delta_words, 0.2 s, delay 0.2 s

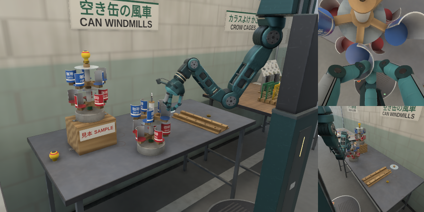R 66 390 1132, -18 97 18, 77 2 64, 1, tips 0 -10 152, 7 4 151, -7 4 152. Base. Camera 643, 1 32 95, 100 -2 0

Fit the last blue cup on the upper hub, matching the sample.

R right 0 open 7t500497499i504503500m496501500 B500500500
